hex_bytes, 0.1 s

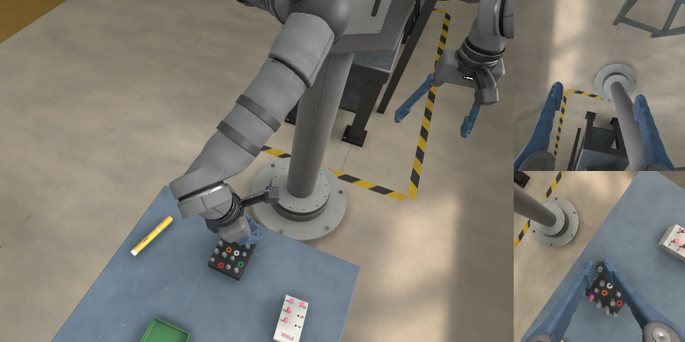R -7 656 277, 32 94 12, 35 0 -94, 12. L 384 504 471, 0 100 0, -95 0 31, 124. Camera 734, 0 83 56, 100 0 0

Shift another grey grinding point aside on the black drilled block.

800800800800800800E77800800800800800800000
